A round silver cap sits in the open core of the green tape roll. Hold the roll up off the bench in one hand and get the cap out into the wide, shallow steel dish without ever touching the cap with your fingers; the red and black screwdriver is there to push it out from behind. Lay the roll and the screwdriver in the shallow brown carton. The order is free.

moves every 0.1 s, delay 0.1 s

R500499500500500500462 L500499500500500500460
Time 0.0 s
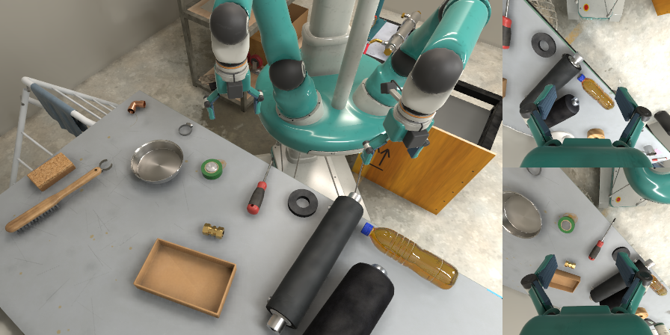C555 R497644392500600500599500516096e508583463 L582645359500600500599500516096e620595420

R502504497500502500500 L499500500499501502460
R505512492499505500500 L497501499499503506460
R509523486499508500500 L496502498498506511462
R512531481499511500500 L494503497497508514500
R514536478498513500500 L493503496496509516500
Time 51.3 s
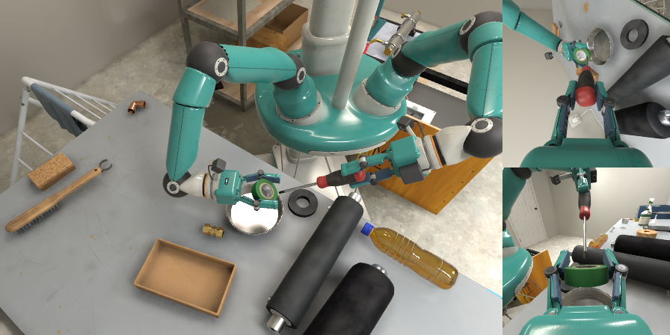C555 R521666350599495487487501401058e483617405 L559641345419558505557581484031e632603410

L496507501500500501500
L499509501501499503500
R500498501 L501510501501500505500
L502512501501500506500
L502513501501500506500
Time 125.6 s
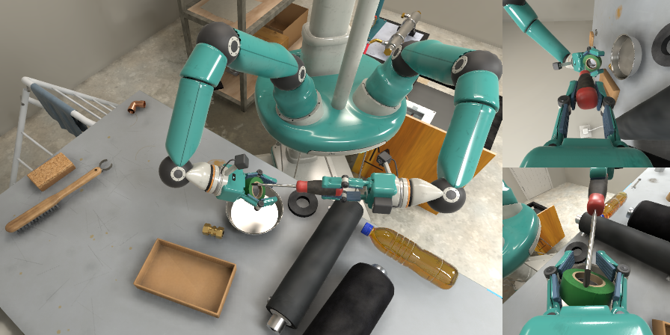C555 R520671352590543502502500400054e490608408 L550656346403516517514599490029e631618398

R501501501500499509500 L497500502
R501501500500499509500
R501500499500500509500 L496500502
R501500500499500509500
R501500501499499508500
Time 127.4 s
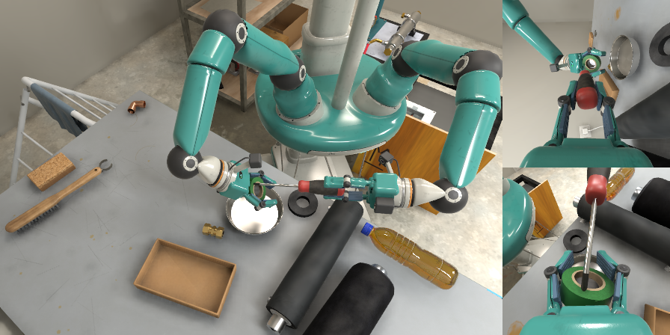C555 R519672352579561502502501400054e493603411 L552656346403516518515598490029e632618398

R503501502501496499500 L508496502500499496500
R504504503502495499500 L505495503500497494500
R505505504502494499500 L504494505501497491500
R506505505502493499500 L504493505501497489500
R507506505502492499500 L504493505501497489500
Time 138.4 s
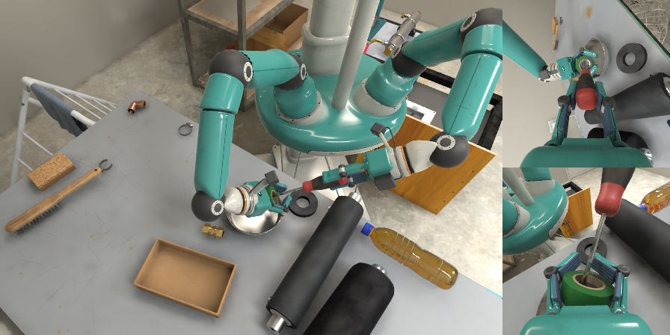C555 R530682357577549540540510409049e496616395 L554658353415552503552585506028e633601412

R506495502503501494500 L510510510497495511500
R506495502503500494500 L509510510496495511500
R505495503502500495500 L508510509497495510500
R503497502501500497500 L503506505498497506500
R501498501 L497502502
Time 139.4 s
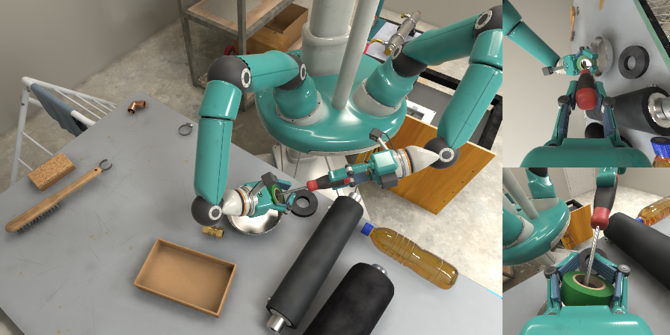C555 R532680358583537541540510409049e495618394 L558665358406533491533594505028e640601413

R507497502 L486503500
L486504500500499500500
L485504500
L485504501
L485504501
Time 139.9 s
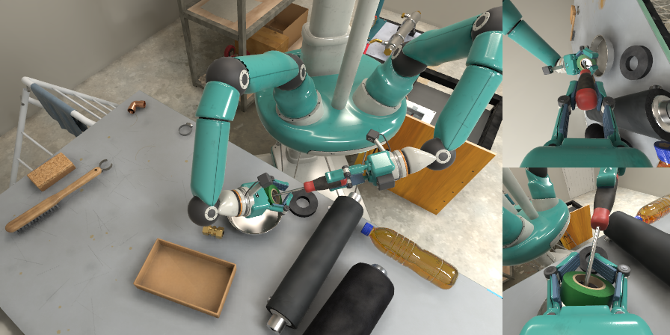C555 R531680358584537540539510409049e494619394 L556665357406532491532595505029e639601412

hold
hold
hold
hold
hold
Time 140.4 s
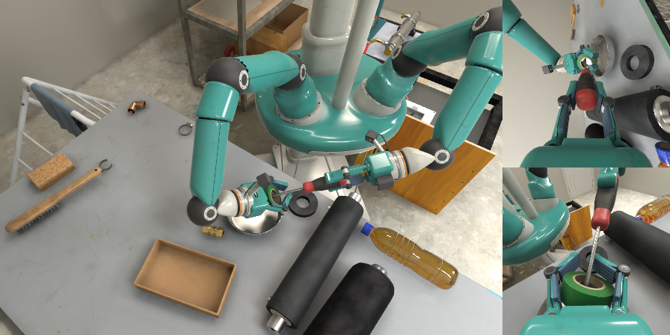C555 R531680358584536540539510409049e494619394 L556665357406532490532595505028e638601412

hold
hold
hold
hold
hold
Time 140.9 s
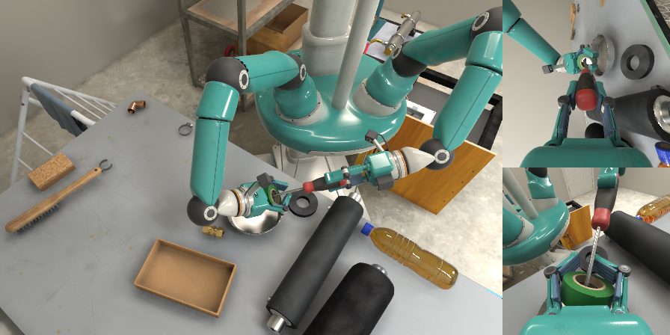C555 R531680358584537540539510409048e494619394 L556665357406532490532595505028e638601412

hold
hold
hold
hold
hold
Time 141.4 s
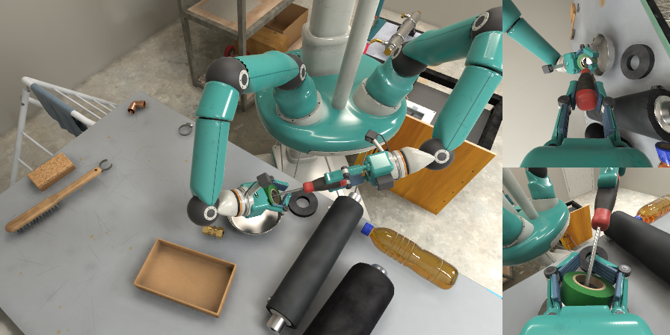C555 R531680358584536540539510409048e494619394 L556665357406532490532595505028e638601412

hold
hold
hold
hold
hold
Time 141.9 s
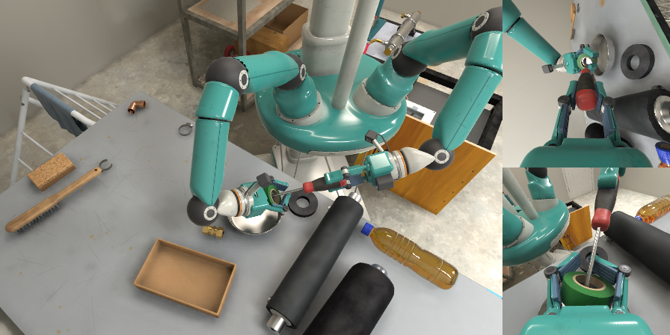C555 R531680358584536540539510408048e494619394 L556665357406532489532595505028e638601412

hold
L491502504
L496501504
L500500505
L502499505
L504498504
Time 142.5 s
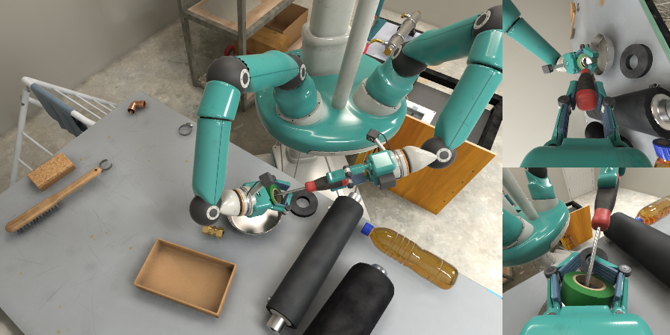C555 R532680358584537540540510409048e495618394 L557665357406532489532595505028e639601413

L506496504
L509494503501502499500
L511490500500501498500
L511489499500501497500
L511489500500501497500
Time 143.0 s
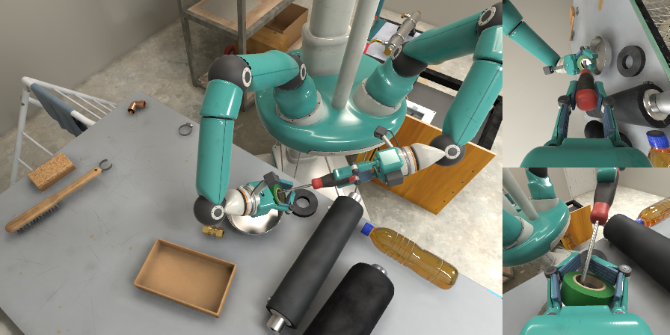C555 R534680359583537541540510409047e496618394 L561663358406534491534594505028e642599415

L511489500501500497500
L509488500501500497500
L502488499500501497500
R500498501500500500506 L495487498500501497500
L492487497501501496500
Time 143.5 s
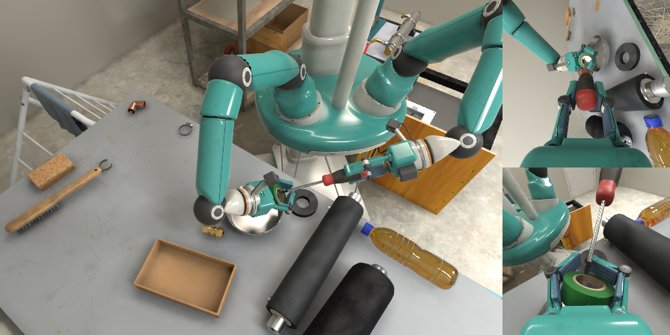C555 R534680359583537541540510409047e496618394 L566658357409540492540592505028e644597418

L492487496501501496500
L491488496501501496500
R499499500 L492489497501500496500
L495492499500500498500
hold
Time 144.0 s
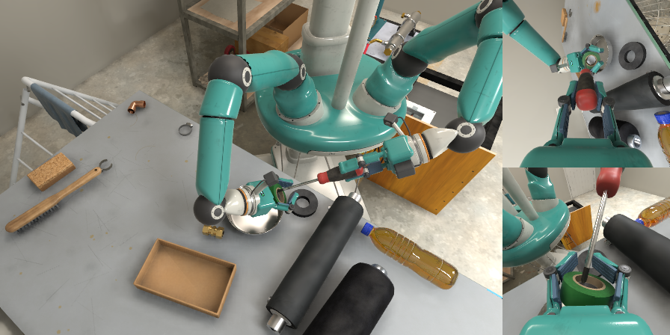C555 R534680359583537541540510409052e496618394 L562652355412547495547588507028e640596419

hold
hold
hold
hold
hold
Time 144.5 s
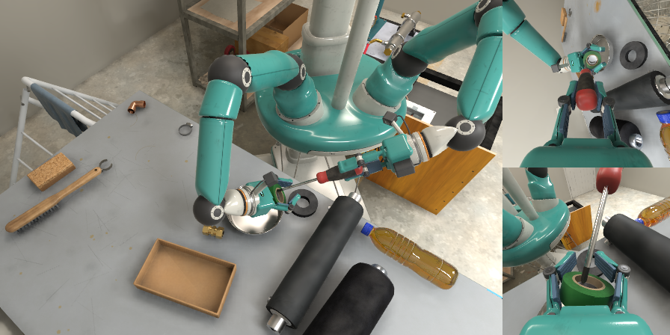C555 R534680359583537541540510409054e496618394 L561651355412547494547588506028e640596419

L497497500501500498500
L495495499501501496500
L493494498501501496500
L494494497501501496500
L494494498500501496500
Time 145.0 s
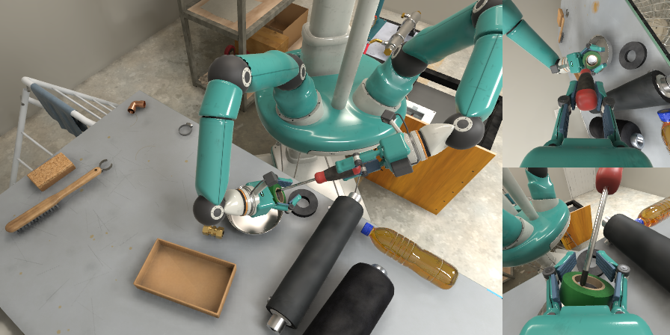C555 R533680359583537541540510409054e496618394 L559650355414551496551586507028e638596418

L494494498500501496500
L493495498501501496500
L493495498501501496500
L493495498501501496500
R501498501 L493495498501501497500
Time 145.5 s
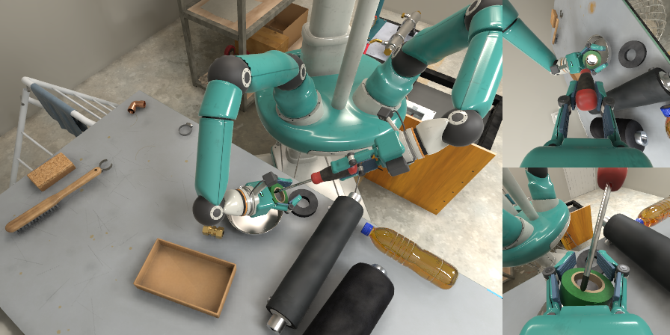C555 R533680358583537541540510409055e495618394 L557648353419558499558581507028e634597417

L496497499500500498500
hold
L499499501
L499499501500500500500
hold
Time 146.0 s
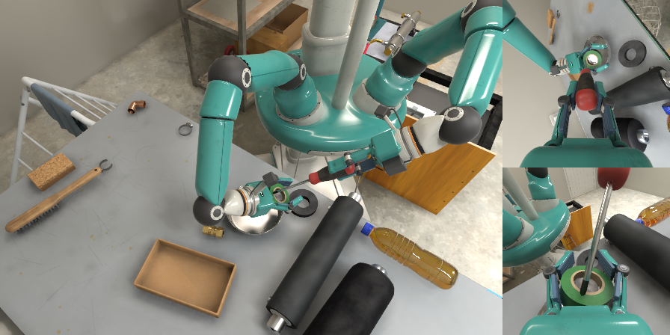C555 R534680359583537541540510409056e495618394 L555647352421561500561579507028e632597416

hold
hold
R500498501499500501504 L506490502500501499500
L513481504501501499500
R500497501498500505500 L518474505501501498500
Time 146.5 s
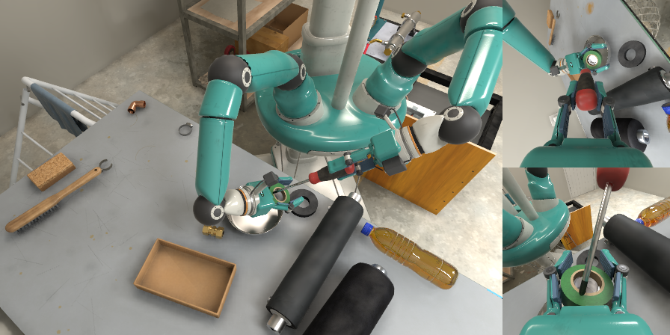C555 R534680359583538541540510409057e496618394 L556646353421562500561579507028e632597416

R499497501496499509500 L519473506501502498500
R498496500494498512500 L520472505501502498500
R498495500494498514500 L520473505502502498500
R498495500494499514500 L518474505502502498500
R498495500494498511500 L515478505501502498500
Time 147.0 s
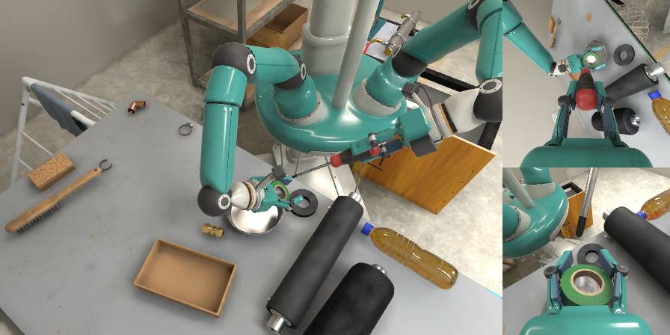C555 R533679358575554539541510409055e498611397 L566632355424564504565576507028e636595420

R499497501490493502500 L509487503
R500498501485487495500 L503495501
R500499500481482490500
R500498500478479487500 L499498501
R500499501474476485500
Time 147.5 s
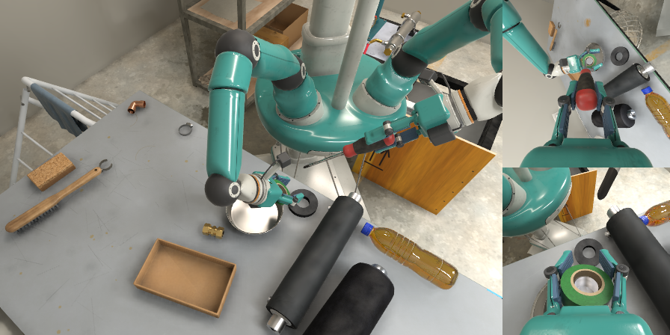C555 R533678358568563537555490417055e500607400 L570627356425566506566575507028e637594420

R499499501471474484500
R499498501469472483500
R500498500468470482500
R500499500466469482500
R500499501465468481500
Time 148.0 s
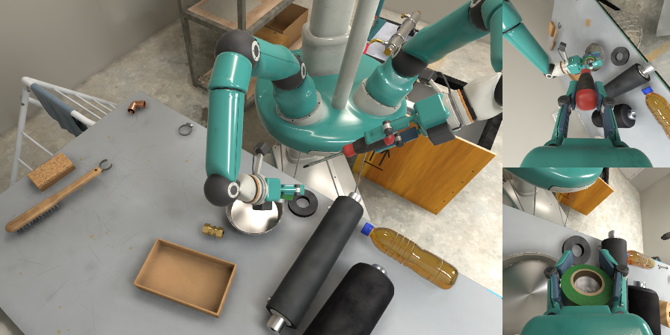C555 R533678358568563537573438470055e500607400 L570626356425566506566575507028e637594421

R500498501465468481500
R500498501465468481500
R500498500466468481500
R500499501467469482500
R500499501468471483500
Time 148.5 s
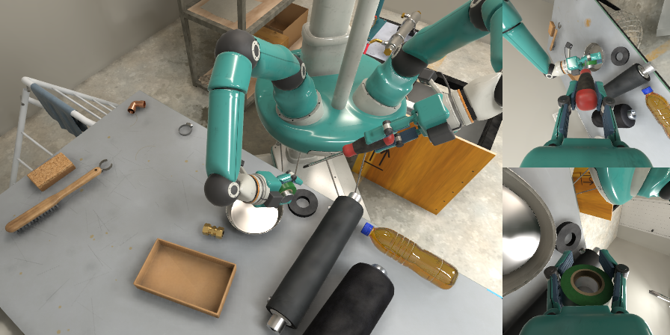C555 R533678358568563537540425553055e500607400 L570626356425566506566575507028e637594421

R500498501470472483500 L500499501
R500498500472474485500 L497501501
R500499500475477486500 L493504501
R500499501479481488500 L490507501
R499499501483485490500 L488508501
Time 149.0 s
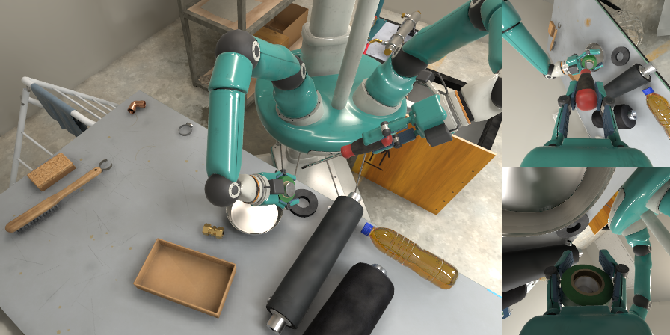C555 R533678358568563538485462591055e500607400 L569628356425566506566575507028e636594420

R500498501490491495500 L488509501
R500498500496496498500 L488508502
L490507502
L492505501
hold
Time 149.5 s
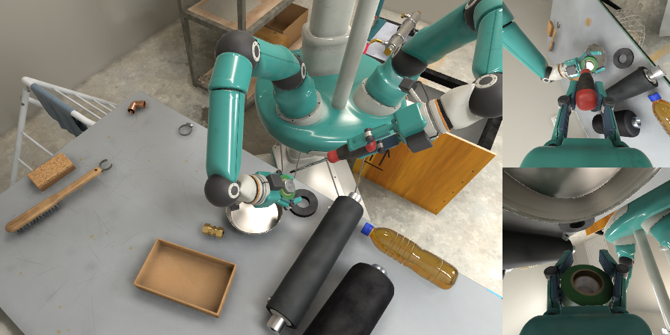C555 R533678358568563538468479592055e500607400 L563633356425566506566575507028e634595420

L499500501
L500499501
hold
hold
L498501499
L496503498500500499500
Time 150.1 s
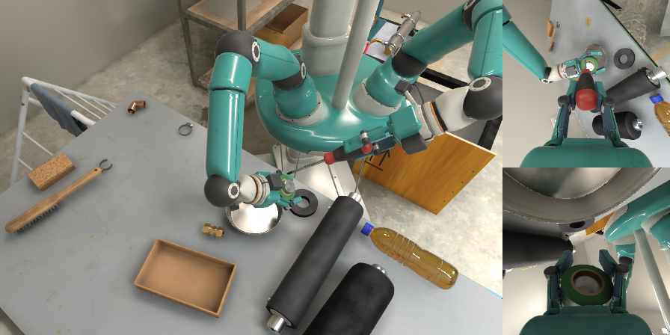C555 R533678358568563538468479593055e500607400 L561634356425566506566575507028e633595419

L494504499
L495502500
L496502501
L497502501
L497502502
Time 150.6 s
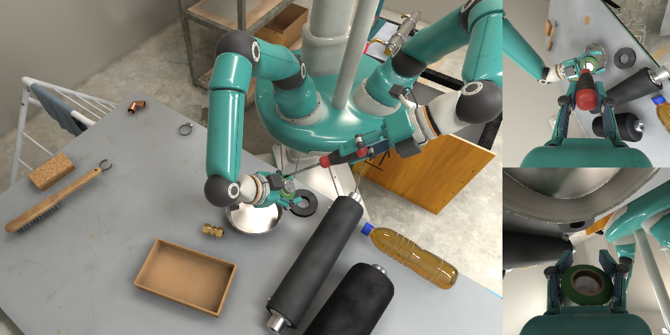C555 R533678358568563538468479593055e500607400 L559636356426567506567574507028e632596418

L496502502
L495503502
L494504502
L494505502
L494505502
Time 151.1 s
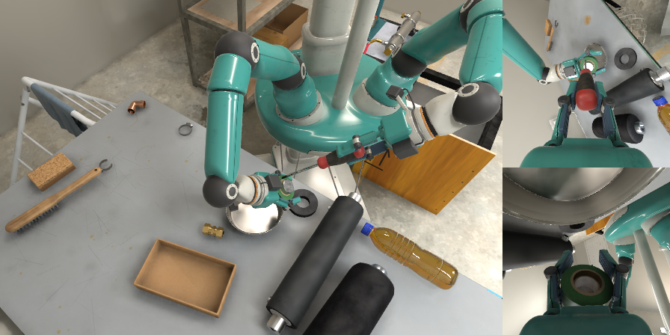C555 R532678358569562538468480592055e500608400 L558637356426566506567574507028e631596418

L494505502500500500500
L493505502
hold
hold
hold
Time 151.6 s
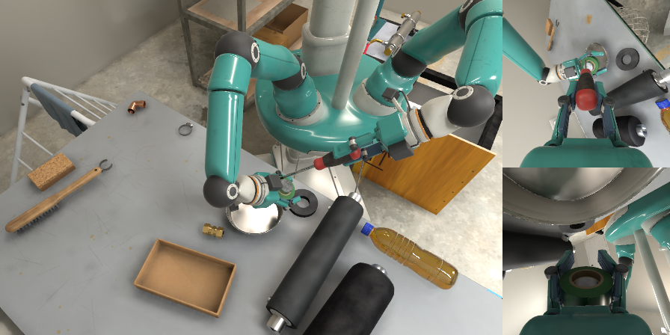C555 R532678358569562538468480593053e500608400 L557638356425566505566575507028e631596418

hold
hold
L503498502
L508494501
L511490501
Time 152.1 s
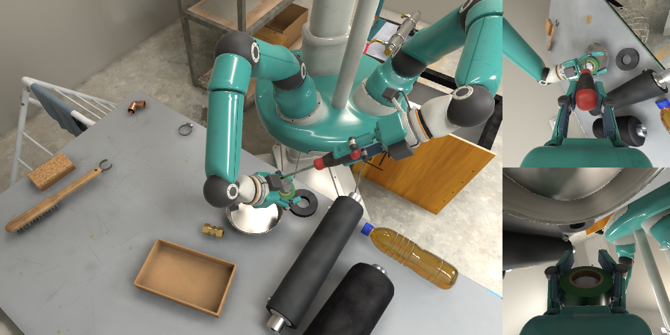C555 R532678358569562537468479593054e500608400 L557638356425566505566575507028e631596418

R500499501500500501500 L511489500
R499499501499500503500 L507491499499499499500
R498499500498499505500 L503493498498498497500
R498500500498499505500 L501494499497497496500
R498500500498499505500 L501495499497497496500
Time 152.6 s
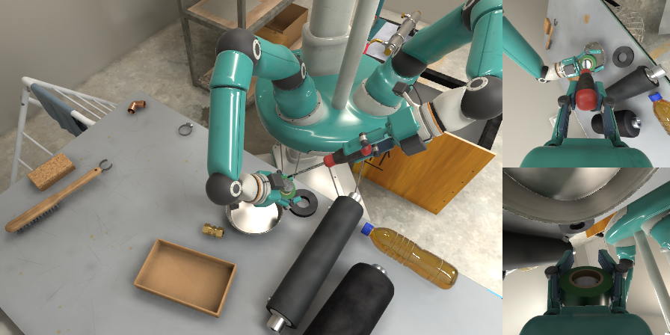C555 R532678358566566537469479593054e501606401 L561634356427568504568573507028e633595419

R498500501498498506500 L501495499498498496500
R498499501498498506500 L500495498498498497500
R499499500498499504500 L498499499498498498500
L497502501
L496503501500500500500
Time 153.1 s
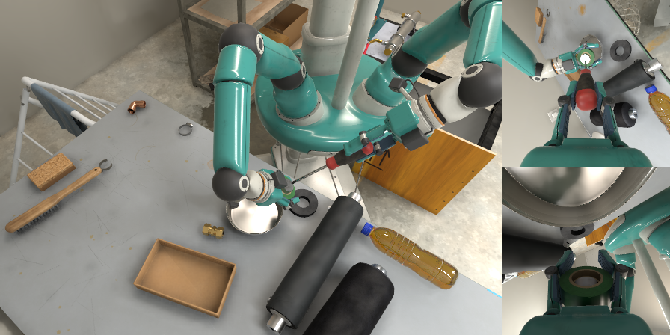C555 R531678358558573536468479593054e502604402 L561633354431573498572569507028e632594421

L497503501
L497503501
L498504501
L497505502
R501498501500500500500 L497507501
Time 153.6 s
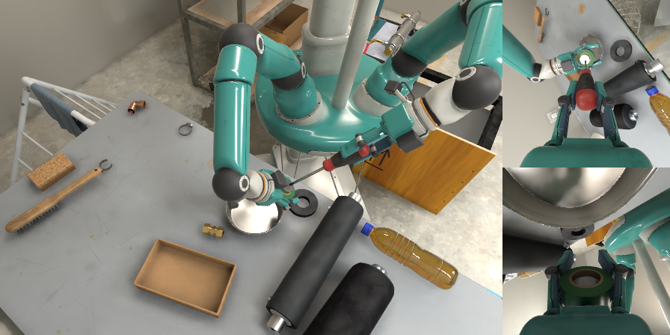C555 R531679358558573536468479593054e502605402 L560635355431572498572569507028e631594421

L496507501
L495506501
R502495500 L494506501
L494506501
hold
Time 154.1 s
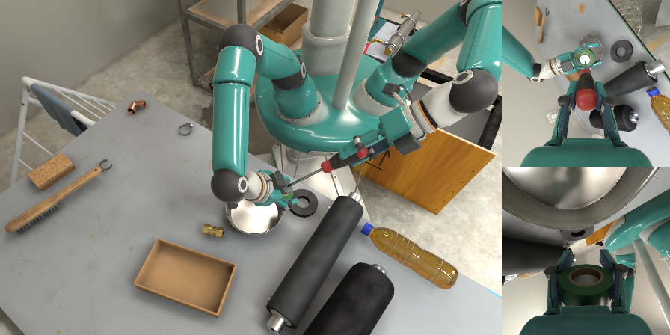C555 R531679358559572536469479593055e502605402 L559636355431572498572569507028e631594421

hold
hold
hold
hold
L500501502
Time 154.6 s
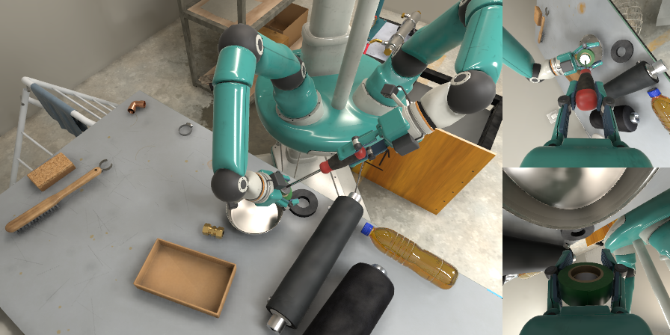C555 R531679358559572536469479593055e502605402 L559637355431572497572569507028e631594421

L502499502
L504497502
L505496501
L504497500
L505499501500500501500
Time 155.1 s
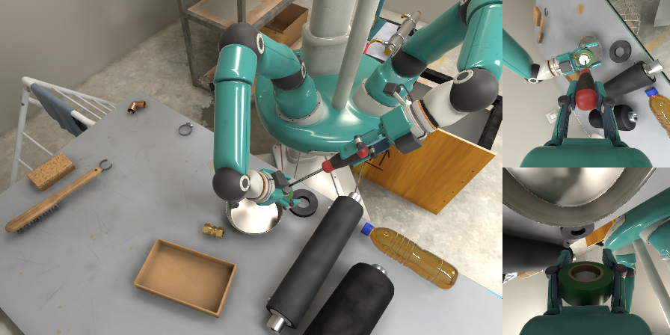C555 R531678358558573536468479593056e502604402 L560636355431573498572569507028e631594421

L505501501
L505501501499500501500
L501501500
L498502500
L496503501
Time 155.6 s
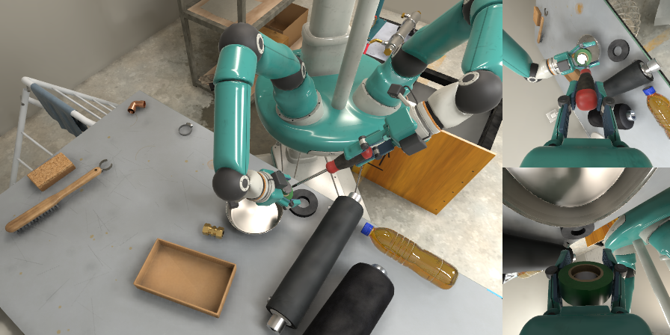C555 R531678358558573536468479593056e502604402 L562637355431572497572570506028e633593422

L497503501
L497503501
L497504501
L496505501
L496505502
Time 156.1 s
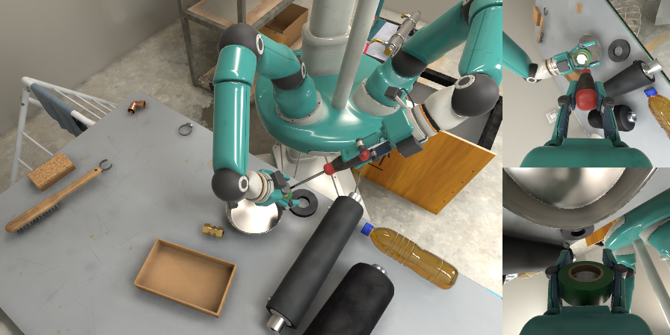C555 R531679358558573536469479593056e502605402 L561639355430572497571570506028e633593421

hold
hold
hold
hold
hold
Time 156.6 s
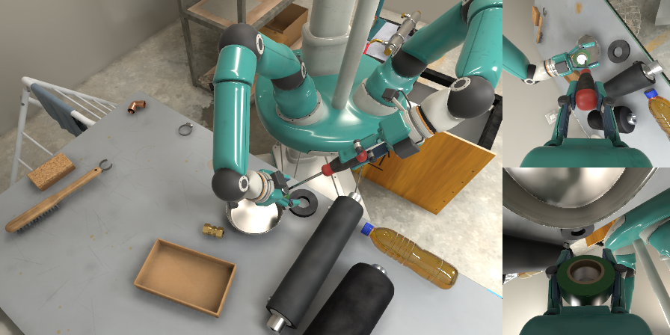C555 R531679358558573536468479593055e502605402 L560640355431572498572569506028e632594421

hold
R501498501500500500490 L501497500
L503495500500499501500
L508490501
L513486501
L516483501
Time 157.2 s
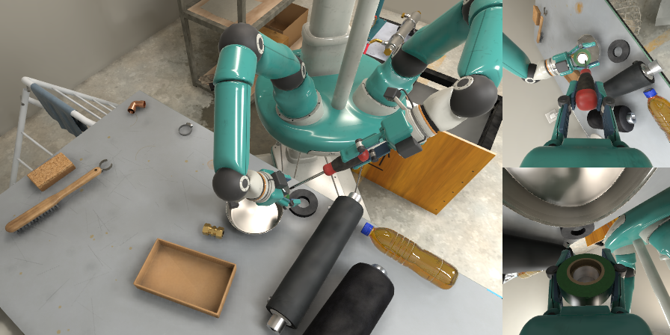C555 R531679358558573536468479593054e502605402 L562639355430572497571570507028e633593422

R499499500501501501500 L517482502
R499499500506507504500 L517481502
R500498501511515507500 L515483501
R500498501516521510500 L509489501
R500499501519524512500
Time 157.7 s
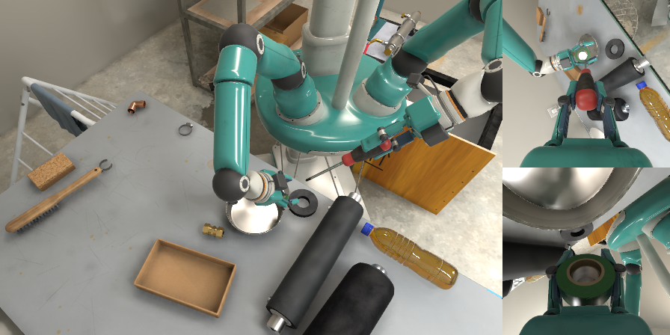C555 R531679358558573536480470593053e502605402 L571630355430571497571570507028e637592424

R500499500522527514500
R500499500524530515500
R500498501526533517500
R500498501528535517500
R500498501529536518500
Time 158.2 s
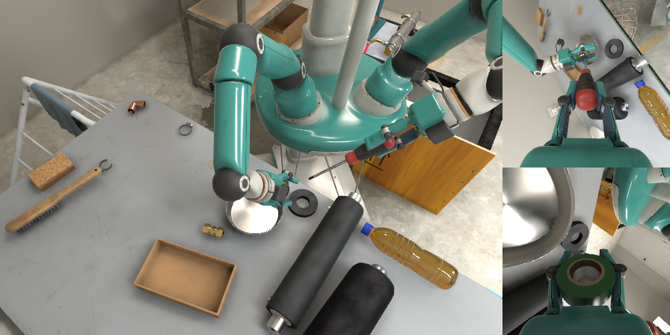C555 R531679358558573536537437568052e502604402 L571630355430572497571570507028e638592424

R500499500530537518500
R500499500530537519500
R500498501530537519500
R500498501529536518500
R500498501528536518500
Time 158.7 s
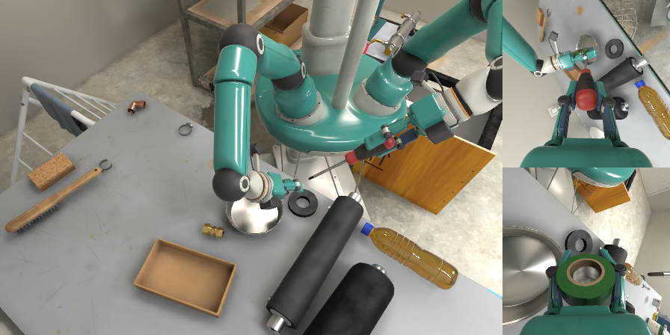C555 R531679358558573536580441490052e502605402 L571630355430572497571570507028e638592424

R499499500527534517500
R500499500526532516500
R500499501523529515500
R500498501521526514500
R500498501518523511500
